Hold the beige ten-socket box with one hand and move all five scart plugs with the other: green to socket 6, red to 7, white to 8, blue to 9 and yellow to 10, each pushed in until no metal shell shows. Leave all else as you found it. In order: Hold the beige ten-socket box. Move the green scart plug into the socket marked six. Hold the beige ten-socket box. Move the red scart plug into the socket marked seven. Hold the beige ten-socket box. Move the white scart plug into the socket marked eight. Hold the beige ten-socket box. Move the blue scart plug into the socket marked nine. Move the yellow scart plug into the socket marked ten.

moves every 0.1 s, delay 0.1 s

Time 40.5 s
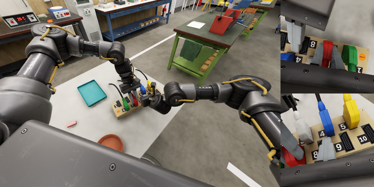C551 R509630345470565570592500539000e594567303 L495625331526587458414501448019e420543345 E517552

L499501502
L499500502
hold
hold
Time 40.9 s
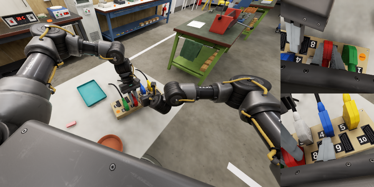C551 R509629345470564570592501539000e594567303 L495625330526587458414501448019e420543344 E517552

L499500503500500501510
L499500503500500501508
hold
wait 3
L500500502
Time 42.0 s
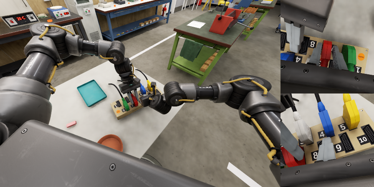C551 R509629345470565570592500539000e594567303 L495624330526587458414500448027e420542344 E517552

R501499501 L500473502
R503492502 L501471503
R512491508498501499500 L502479508
R524494514499502500500 L504488514
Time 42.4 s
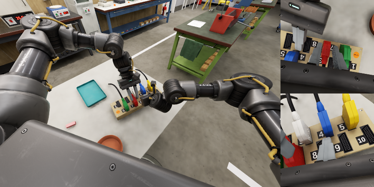C551 R510628344471568568592500540000e593564302 L495615330526587457414500448027e419535341 E517552

R533500519500503500500 L507495519499500500500
R532502519500503500500 L507497520
R521505512 L502500519
R508506504 L496503517
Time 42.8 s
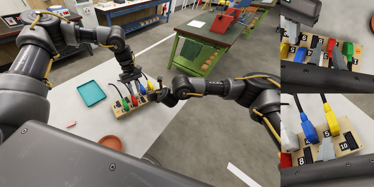C551 R520627350473568568593500537000e601563299 L496611336526586456414500448027e422533342 E517552

R500508500 L494506516500500499500
R499508500 L494508516
R500510500 L497513511
R500512500 L499519504
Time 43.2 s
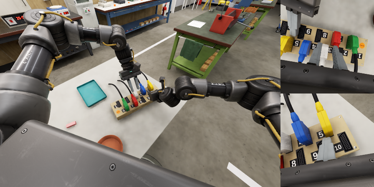C551 R523629352474568568593500536000e604565299 L495613343527586456414500448027e424533343 E517552

R500516499 L500523500
R501520499 L500523501
L500523502
L499522502
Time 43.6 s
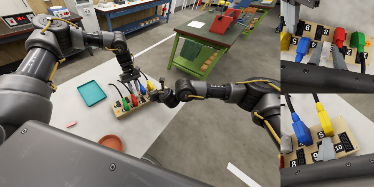C551 R522630353473566570593500536000e604567299 L495620345527586456414501448027e425538345 E517552

L499516502499500500473
hold
L499505502500500500500
hold
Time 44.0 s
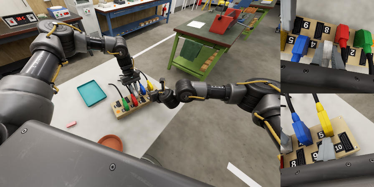C551 R522630353473565571593500536000e605567299 L495625345527586456414500448020e426541345 E517552

hold
hold
L499500502
L499496502
L499492502
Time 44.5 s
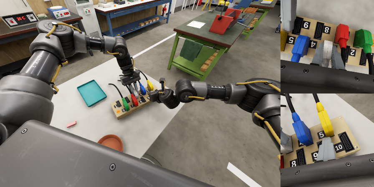C551 R522629353473565571593500536000e605567299 L495625345527586456414501448019e426541345 E517552

L500488502
L500485502
L501484502
L509489497
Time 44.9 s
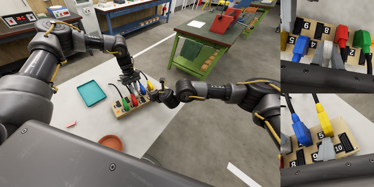C551 R522629353473565571593500536000e605567298 L495623344527586457414500448019e425539344 E517552

L518498493
L525502491
L525502490
L522504490
